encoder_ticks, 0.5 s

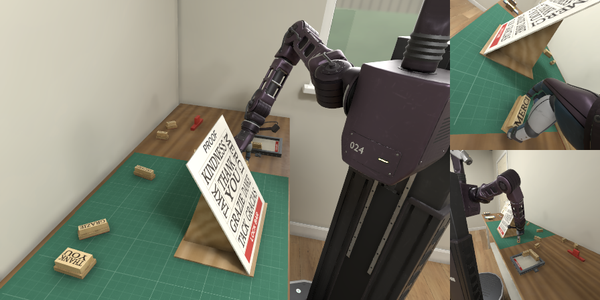R joints 61 125 -124 125 4 6 54, 149 -396 841, 0 0 -100, 96 29 0, 42, tips 13 2 104, 13 75 105, 5 37 56, -8 34 51, -17 33 46. Torso joints 669. Base. Camera 692 266 1363, -51 -71 -48, -83 55 7
2738,3472,638,3472,2089,2116,2658,42,13,2,104,13,75,105,5,37,56,-8,34,51,-17,33,46,669,0,0,2048

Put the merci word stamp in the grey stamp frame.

2575,3509,768,3350,1981,2435,2601,27,13,8,105,14,69,105,5,37,56,-8,34,51,-17,33,47,670,0,0,2048
